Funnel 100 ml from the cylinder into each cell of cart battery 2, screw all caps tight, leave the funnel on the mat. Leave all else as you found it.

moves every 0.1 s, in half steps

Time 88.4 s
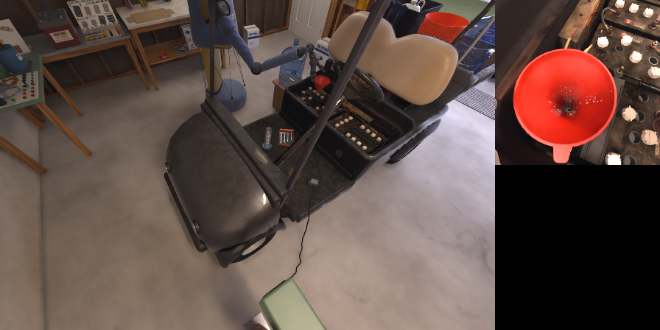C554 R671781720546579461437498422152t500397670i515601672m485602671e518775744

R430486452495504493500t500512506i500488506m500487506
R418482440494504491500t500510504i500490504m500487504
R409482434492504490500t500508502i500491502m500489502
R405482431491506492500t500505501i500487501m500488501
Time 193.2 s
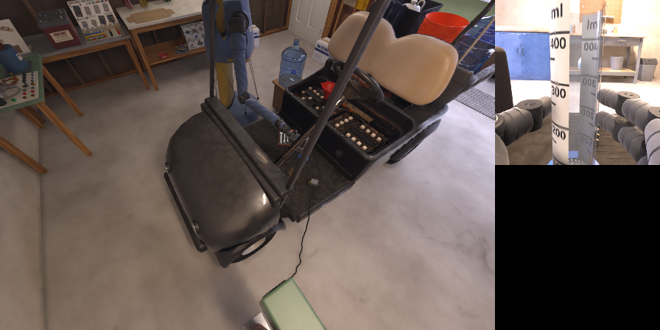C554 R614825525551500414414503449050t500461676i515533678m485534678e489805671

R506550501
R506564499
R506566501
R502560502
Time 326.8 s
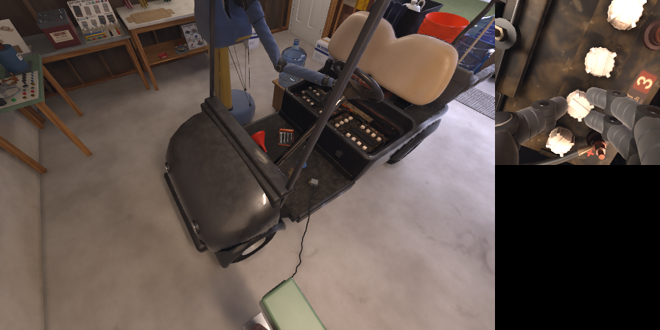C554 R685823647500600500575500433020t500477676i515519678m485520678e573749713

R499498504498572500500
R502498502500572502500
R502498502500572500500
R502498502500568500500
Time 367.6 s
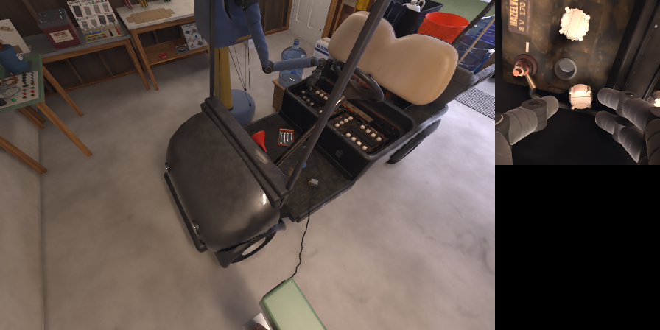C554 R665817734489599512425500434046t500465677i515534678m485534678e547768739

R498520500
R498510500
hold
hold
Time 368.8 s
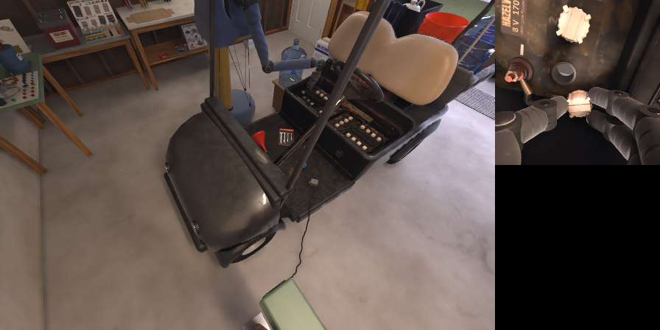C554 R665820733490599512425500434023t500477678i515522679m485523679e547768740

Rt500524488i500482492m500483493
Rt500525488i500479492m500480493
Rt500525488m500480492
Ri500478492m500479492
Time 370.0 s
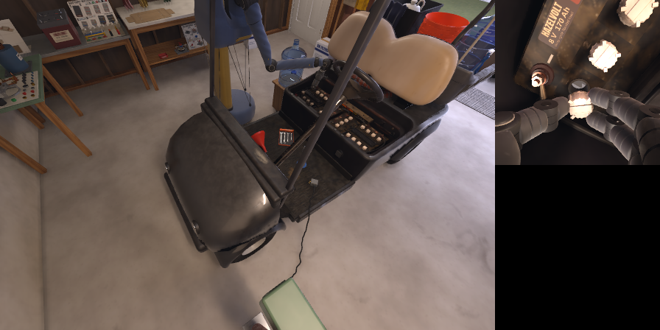C554 R673818732486599508451500413020t500480676i515522678m485522678e556764740

R506500499500480498500
R500496500500494498500
hold
hold
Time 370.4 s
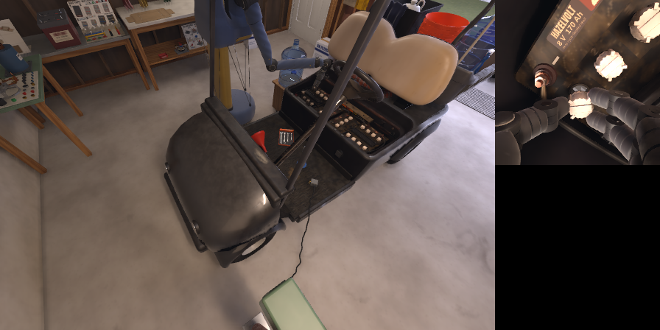C554 R674818731485599507460500409020t500480676i515522678m485522678e556764740

R500502500
R502506500
R502508500
R500510500
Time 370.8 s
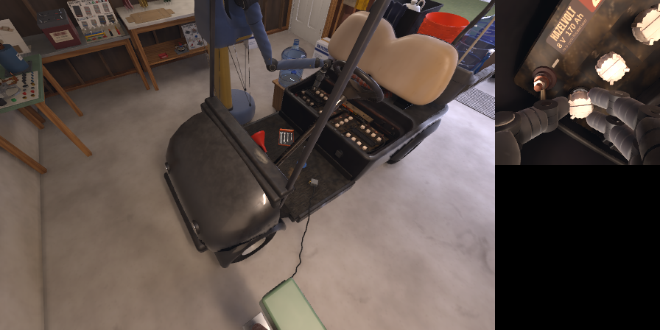C554 R675820731485599507459500409020t500480676i515522678m485522678e557764741

R498512500
R498510502498504498500
R498504500498526500500
R500498498500552500500
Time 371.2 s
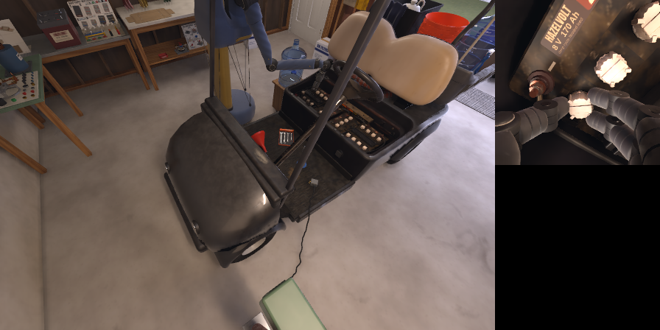C554 R675823731486599507452500412020t500479676i515521677m485522677e557764742

R500498498500562498500
R500498498500564498500
R500498498500564500500
R498498498500562500500
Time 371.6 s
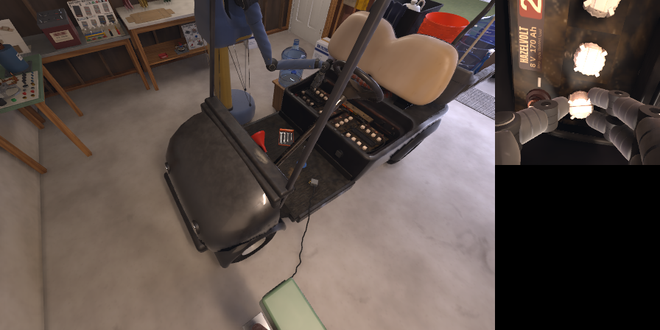C554 R675823731491599513416500445020t500480676i515521677m485522677e557764743

R498498498500564500500
R498498498500564498500
R498498500500564498500
R498498500500558500500
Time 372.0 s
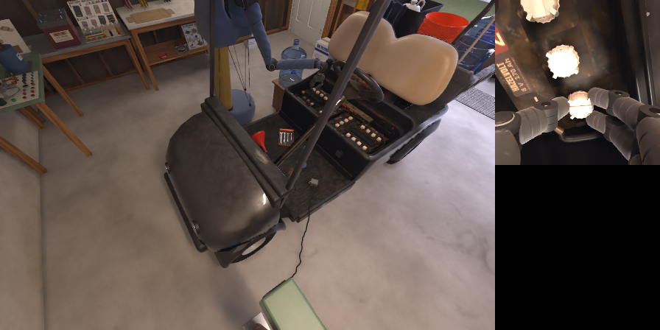C554 R675823730499599516400500491020t500480676i515521677m485522677e556765744

R500498500500536500500
hold
hold
Rt500519492i500484494m500484494
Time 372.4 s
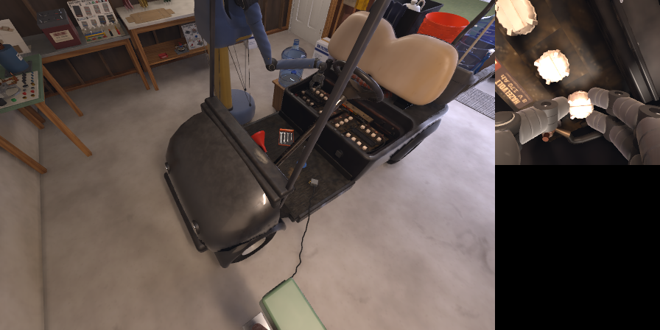C554 R675823730501599516400500507020t500480676i515521677m485522677e556765744

Rt500506498i500494499m500494499
Rt500499500i500501500m500501500
Rt500498500i500502500m500502500
Rt500497500i500503500m500503500
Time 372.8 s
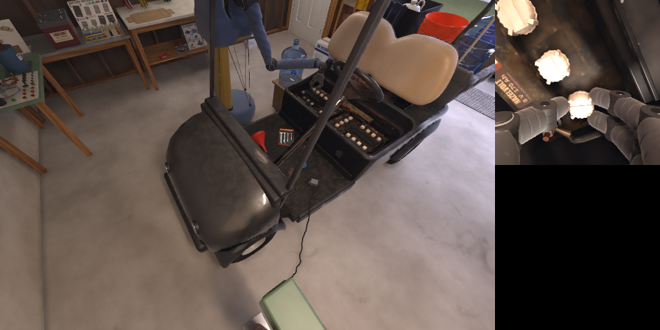C554 R675823730501599516400500507024t500478676i515524678m485524678e556765744

Rt500496500i500503500m500503500
Rt500494500i500505500m500505500
Rt500495500i500506501m500505500
Rt500496500i500506501m500503500
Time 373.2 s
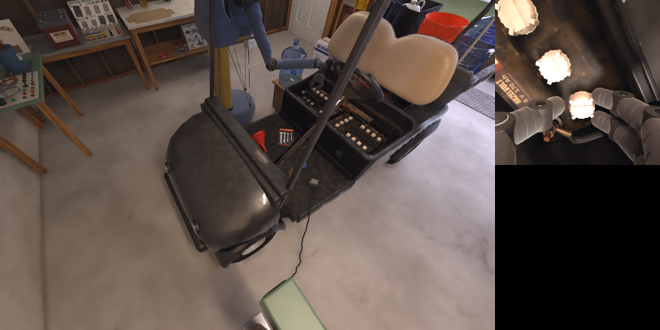C554 R675823730501599516400500507033t500472676i515527677m485529678e556765745

Ri500505501m500499500
R498496500498496500500i500505501
R498496500482476499500
R496496499470452498500
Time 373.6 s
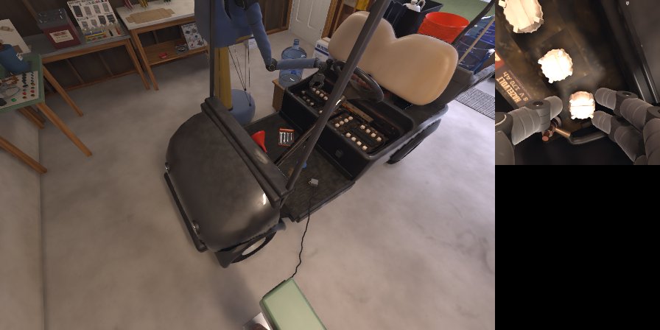C554 R675823730500600510400500498037t500470676i515531678m485529678e555765741

R496494497478442496500
R499494494494440497500i500498500
R503496494500440498500i500497500
R503496494500444498500
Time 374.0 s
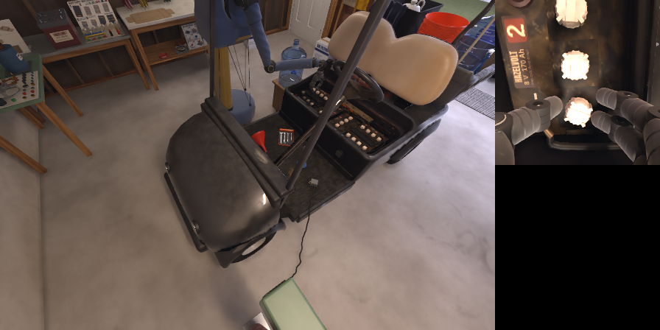C554 R675823729500600500411500454037t500470676i515531678m485528678e552766738

R501496496500466500500i500498500
hold
hold
R498496502
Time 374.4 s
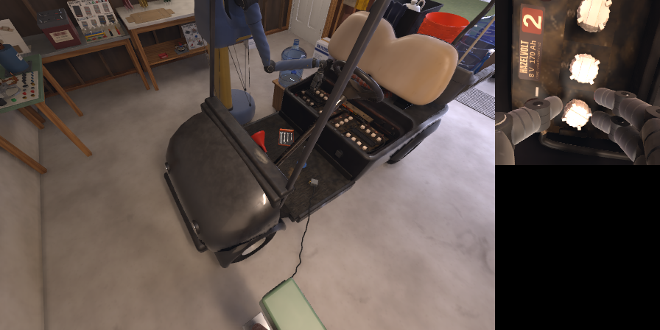C554 R676823728500600500419500441036t500470676i515529678m485528678e551766738

hold
hold
Rt500508500i500495500m500496500
Rt500509500
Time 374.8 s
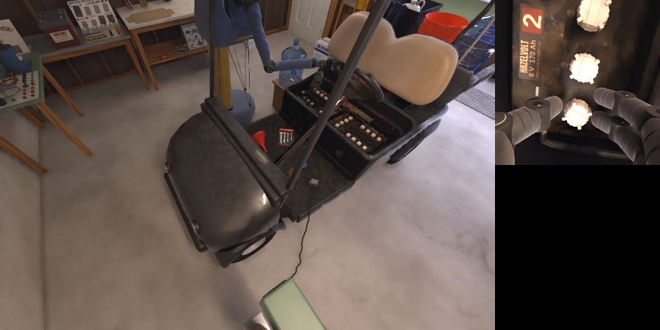C554 R676823728500600500419500441034t500472676i515528678m485528678e551766738

Rt500504500i500495500m500496500
Rt500499500i500495500m500496500
Ri500495500m500501500
Rt500505499i500497499m500497499
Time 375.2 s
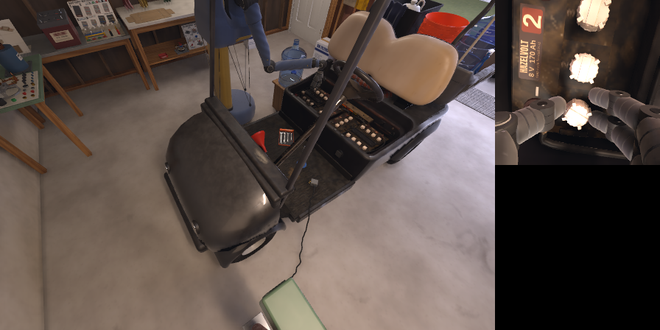C554 R676823728500600500419500441026t500475676i515522678m485525678e551766738

Rt500516495i500491497m500489497
Rt500525490i500485494m500482494
Rt500526488i500484493m500479492
Rt500525489i500488495m500477492
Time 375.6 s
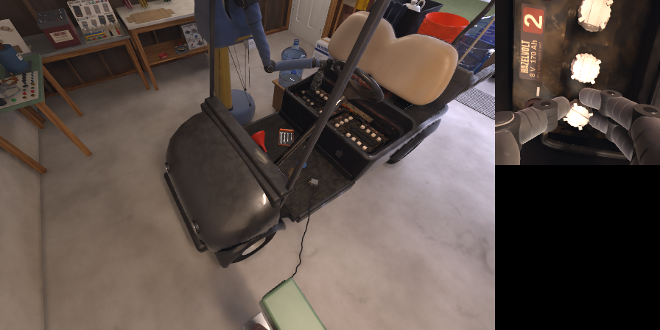C554 R676823729500600500419500441014t500480676i515508673m485525678e551766739

R496496499500510498500i500494498m500477492
R494496497500530498500t500522491i500499501m500478493
R493496497500544500500t500520491i500502501m500479493
R492496499500546500500t500518493i500504502m500482495
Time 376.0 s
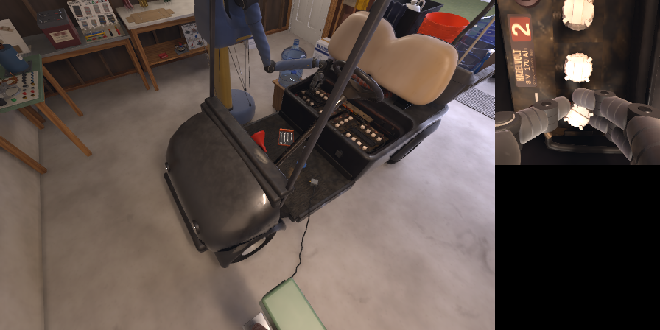C554 R676823728500600500409500458012t500480676i515504672m485525678e552766738

R492496499500546500500t500517493i500504502m500483495
R492496499500548500500t500515494i500504502e505498497
R492496500500538500500i500503501m500484495
R494496501500518500500t500514495i500502501m500483495
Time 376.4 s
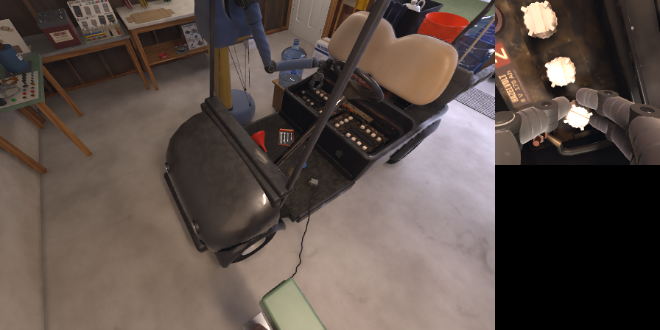C554 R675823728500600500401500489014t500480676i515508674m485525678e552765735

Rm500484495
hold
Rt500513495i500501500
Rt500506498m500492498
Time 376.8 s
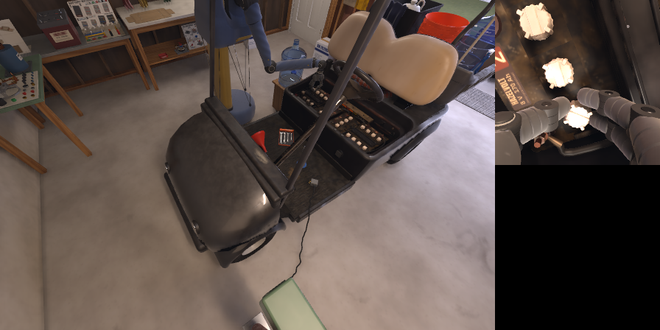C554 R675823728500600500400500491014t500480676i515509674m485525678e553765735

R495494503t500500499i500499500m500499500
Rt500499500i500501500m500501500
R497494504t500498500i500503500m500503500
R497492504t500497500i500505500m500504500
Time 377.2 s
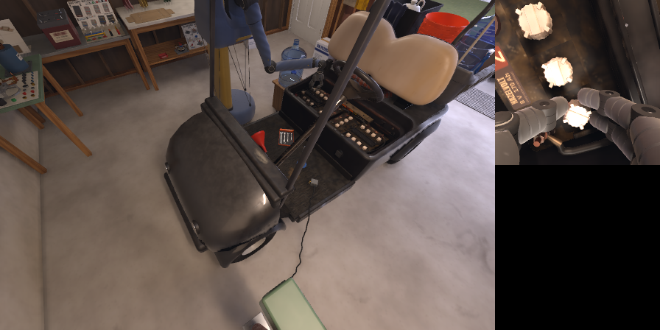C554 R674823728500600500400500491018t500477676i515510674m485526678e552765735

Rt500493500i500513502m500507500
R498492502t500492500i500514503m500504500
R500492500t500493500i500513503m500501500
R500486500t500497500i500509502m500498500
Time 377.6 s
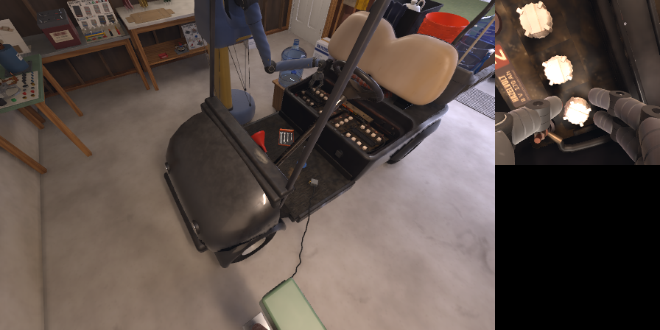C554 R674822728500600500400500491036t500469677i515524677m485531678e552765734

R498472500
R494466491500482500500t500501500
R490472480500448500500
R485482473502422500500
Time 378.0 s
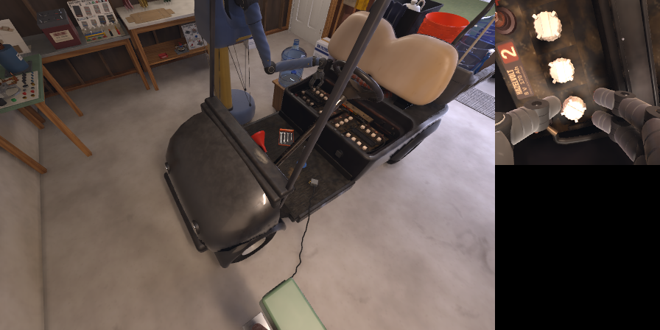C554 R673816726500600499404500473038t500469677i515528678m485529678e551765730

R482488466502408500500
R480492464500404500500
R482494464500402498500
R482496464500402498500
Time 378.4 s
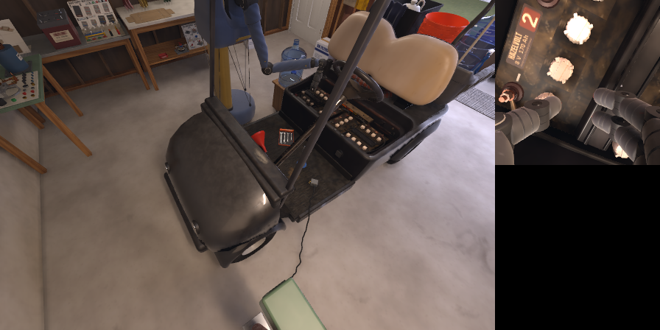C554 R670815718500600500447500415037t500469677i515529678m485529678e545768733

R481494462498402498500
R478494465498402500500
R477494471500404500500
R471494482500404500500
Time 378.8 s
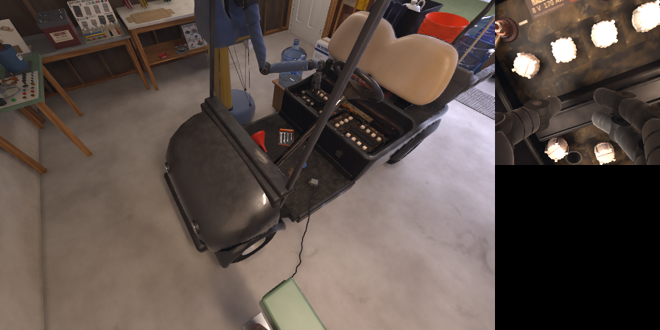C554 R665814710500600500521500402037t500469677i515529678m485529678e540770738

R459496500500402500500
R453496509500402500500
R453496513500402500500
R451498513500402500500
